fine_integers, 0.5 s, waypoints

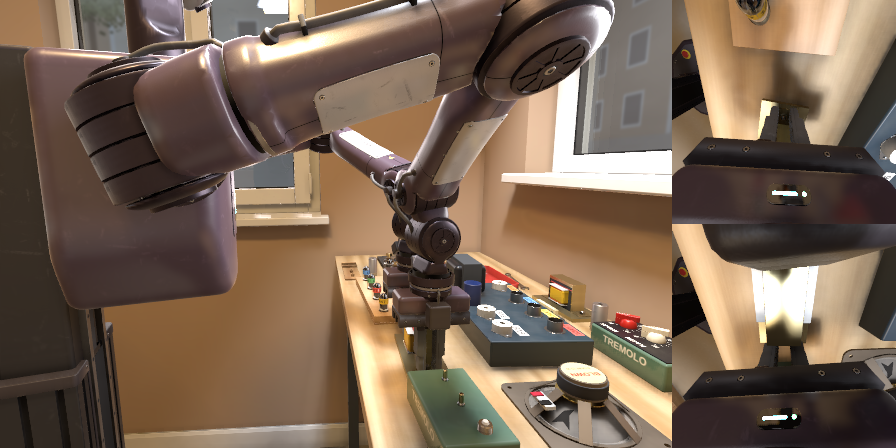R 426 -81 23, 0 0 -100, 98 -22 0, 15. L 465 39 23, 0 0 -100, 98 -22 0, 15. Base. Camera 120 -562 338, 30 94 -15, 95 -31 -2
42603,-8075,2290,-24507,-19618,17,1503,46503,3859,2326,-24533,-19577,-14,1495,0,0,0

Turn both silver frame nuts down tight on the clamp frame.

42817,-8091,2350,-19939,-24277,24,1503,46215,3905,2310,-19982,-24269,-43,1495,-19,-28,5
